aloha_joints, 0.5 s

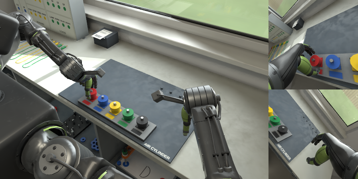R joints 112 87 -102 125 85 -63 20, 409 -322 158, -1 0 -100, 94 35 -1, 58, tips 15 10 124, 24 83 125, 6 83 125, -10 40 66, -21 40 59. L joints 100 33 -110 129 58 -96 128, 407 135 65, 0 0 -100, -86 -51 0, 58, tips 15 -10 124, 24 -83 125, 6 -83 126, -10 -40 66, -22 -39 59. Torso joints 396. Base. Camera -62 -485 709, 59 48 -65, 61 -79 -2
[1.742, 0.579, -1.921, 2.256, 1.005, -1.678, 2.237, 0.61, 0.015, -0.010, 0.124, 0.024, -0.083, 0.125, 0.006, -0.083, 0.126, -0.010, -0.040, 0.066, -0.022, -0.039, 0.059, 1.956, 1.510, -1.782, 2.175, 1.481, -1.099, 0.354, 0.61, 0.015, 0.010, 0.124, 0.024, 0.083, 0.125, 0.006, 0.083, 0.125, -0.010, 0.040, 0.066, -0.021, 0.040, 0.059, 0.396, 0.000, 0.000, 0.000]

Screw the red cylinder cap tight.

[1.742, 0.579, -1.922, 2.255, 1.005, -1.678, 2.235, 0.48, 0.015, -0.017, 0.124, 0.024, -0.076, 0.125, 0.006, -0.076, 0.126, -0.010, -0.040, 0.066, -0.022, -0.039, 0.059, 1.956, 1.510, -1.782, 2.174, 1.481, -1.098, 0.353, 0.61, 0.015, 0.010, 0.124, 0.023, 0.084, 0.125, 0.006, 0.083, 0.125, -0.010, 0.040, 0.066, -0.021, 0.040, 0.059, 0.396, 0.000, 0.000, 0.000]
